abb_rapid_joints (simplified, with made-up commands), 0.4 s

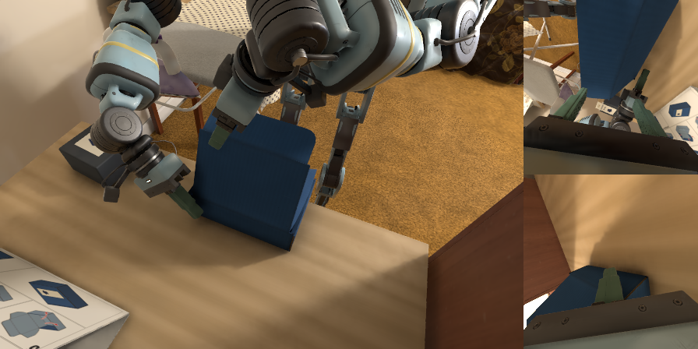R joints 71 28 -81 48 124 -54 0, 587 -164 61, 13 70 -70, -4 -70 -71, 0. L joints 75 -12 -42 52 61 -99 138, 507 -115 251, -18 -42 -89, 98 -5 -17, 82. Torso joints 508. Base. Camera 838 43 565, -60 -17 -78, -33 94 4
T_ROB_R: MoveAbsJ [70.6,28.0,-81.0,47.5,123.7,-53.7,0.3], v10, fine, tool0;
T_ROB_R: g_MoveTo 0.0;
T_ROB_L: MoveAbsJ [75.2,-12.0,-41.8,52.4,60.7,-98.5,138.5], v10, fine, tool0;
T_ROB_L: g_MoveTo 81.7;
Set_torso [508.0];
Set_base [0.0,0.0,0.0];

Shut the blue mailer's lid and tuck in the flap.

T_ROB_R: MoveAbsJ [68.8,28.5,-81.2,50.4,122.6,-51.0,1.4], v60, fine, tool0;
T_ROB_L: MoveAbsJ [73.8,-11.9,-42.3,53.1,60.1,-97.7,138.4], v40, fine, tool0;
T_ROB_L: g_MoveTo 76.7;
Set_base [-0.1,-0.1,0.0];
